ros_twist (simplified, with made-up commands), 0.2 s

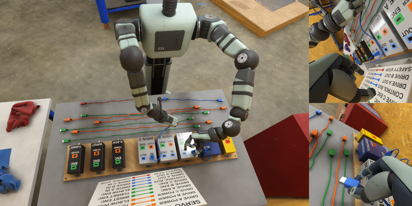R 448 3 911, -18 16 -97, 49 87 5, 6, tips 12 26 104, 13 51 105, 6 38 53, -8 36 47. L 647 31 1039, 66 -49 -57, 67 73 15, 21, tips 12 -16 104, 13 -62 105, 6 -37 62, -8 -34 55. Base. Camera 791 -182 1778, -48 10 -87, 13 99 4

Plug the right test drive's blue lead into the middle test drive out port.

right_twist: {linear: {x: 0.204, y: -0.091, z: 0.170}, angular: {x: -0.48, y: -1.03, z: 0.55}}
right_gripper: {position: 0.000}
right_thumb: {thumb_x: 0.000, thumb_y: 0.000, thumb_z: 0.000}
right_index: {index_x: -0.003, index_y: 0.005, index_z: 0.002}
right_middle: {middle_x: 0.000, middle_y: 0.000, middle_z: 0.000}
right_ring: {ring_x: 0.000, ring_y: 0.000, ring_z: 0.000}
left_twist: {linear: {x: -0.057, y: 0.004, z: -0.067}, angular: {x: 0.00, y: 0.00, z: 0.00}}
left_gripper: {position: 0.020}
left_thumb: {thumb_x: 0.000, thumb_y: 0.000, thumb_z: 0.000}
left_index: {index_x: 0.000, index_y: 0.000, index_z: 0.000}
left_middle: {middle_x: 0.000, middle_y: 0.000, middle_z: 0.000}
left_ring: {ring_x: 0.000, ring_y: 0.000, ring_z: 0.000}
cmd_vel: {linear: {x: 0.000, y: 0.000}, angular: {z: 0.00}}
